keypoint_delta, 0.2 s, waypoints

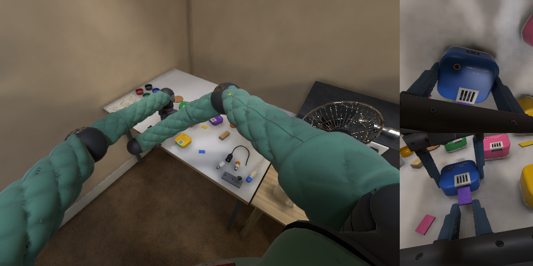R -225 749 695, 41 44 80, 89 0 -45, 21. L -190 753 778, -4 100 -7, 89 0 -46, 80. Camera 1525, 0 73 69, 100 0 0

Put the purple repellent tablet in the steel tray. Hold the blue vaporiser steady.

R496500493506499498495499503 L500500500491500505509500496
